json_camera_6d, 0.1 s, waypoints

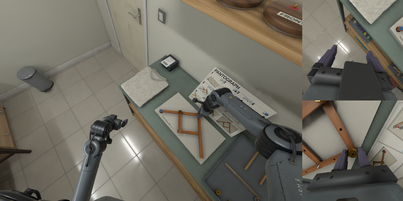R 360 98 845, 0 43 90, 39 -83 39, 34. L -207 121 721, 9 -4 100, 98 21 -8, 94. Base. Camera 860, 0 -43 -90
{"right": {"position": [0.360, 0.098, 0.845], "rotation": [-0.919, -0.355, 0.171, 0.394, -0.831, 0.393], "gripper": 0.034}, "left": {"position": [-0.207, 0.121, 0.721], "rotation": [0.202, -0.978, -0.054, 0.975, 0.206, -0.078], "gripper": 0.094}, "base": [0.000, 0.000, 0.000]}

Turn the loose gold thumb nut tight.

{"right": {"position": [0.360, 0.099, 0.845], "rotation": [-0.916, -0.360, 0.175, 0.400, -0.828, 0.392], "gripper": 0.000}, "left": {"position": [-0.207, 0.121, 0.722], "rotation": [0.202, -0.978, -0.054, 0.975, 0.206, -0.078], "gripper": 0.094}, "base": [0.000, 0.000, 0.000]}
